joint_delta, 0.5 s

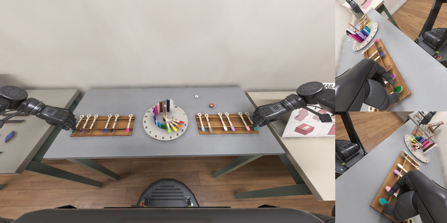R joints 98 73 -116 71 135 -81 -108, 394 -467 900, 0 0 -100, -9 100 0, 8, tips 15 30 124, 15 64 125, 6 43 74, -10 40 66, -21 39 60. L joints 82 78 -94 71 129 -85 -106, 378 490 899, 0 0 -100, 5 100 0, 9, tips 15 -30 124, 15 -64 125, 6 -43 74, -10 -40 66, -21 -38 59. Torso joints 303. Base. Head 0 49. Camera 85 0 1388, 64 0 -77, 0 -100 0

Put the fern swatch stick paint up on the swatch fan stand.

R500500500500500500500501t500500500i500500500m500500500r500500500l501500499 L473489496488507523480503t500502500i500498500m500500500r500500500l500500500 B500500500 E500499
